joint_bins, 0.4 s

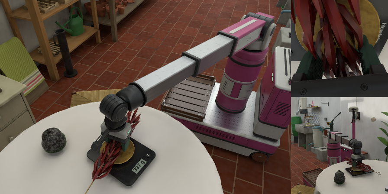R joints -68 95 287 287 0 -95 159, 350 1032 827, 0 0 -100, 100 -1 0, 54. Camera 60 1486 1533, 28 -69 -67, -93 -38 1

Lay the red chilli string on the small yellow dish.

128 128 128 128 128 128 128 175
